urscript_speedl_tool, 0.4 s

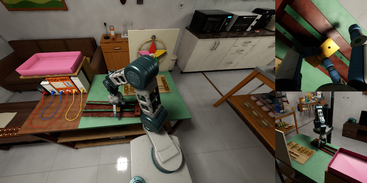R -162 653 399, 0 100 0, -100 0 2, 22, tips 0 -21 157, 98 0 156, 0 20 157, -98 0 156. Base. Camera 726, 0 77 64, 100 0 0

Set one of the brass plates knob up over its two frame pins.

speedl(in_tool([0.002, 0.001, 0.016, 0.00, 0.00, 0.00]), a=5)
rq_move(243)
set_thumb([0.000, 0.000, 0.000])
set_index([0.000, 0.000, 0.000])
set_middle([0.000, 0.000, 0.000])
set_ring([0.000, 0.000, 0.000])
set_base([0.000, 0.000, 0.000])
